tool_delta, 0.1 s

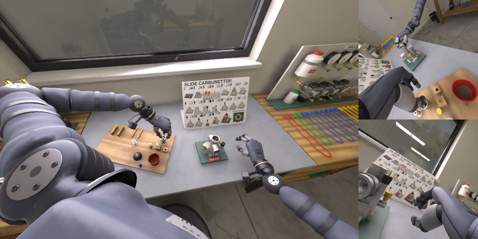R 317 559 331, -16 70 70, 5 -70 71, 23, tips 15 28 124, 24 66 125, 6 66 126, -10 40 66, -21 39 60. L -81 529 355, 0 100 -4, -99 0 16, 12, tips 15 -28 124, 15 -66 125, 6 -44 74, -10 -40 66, -21 -39 59. Base. Head 32 48. Camera 631, 0 74 67, 100 0 0

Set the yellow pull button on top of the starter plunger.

R500500500t499500500i500501500m499500500r500500500l500500500 L498532514499500508501t500501500i500499500m500500500r500500500l500500500 B500500500
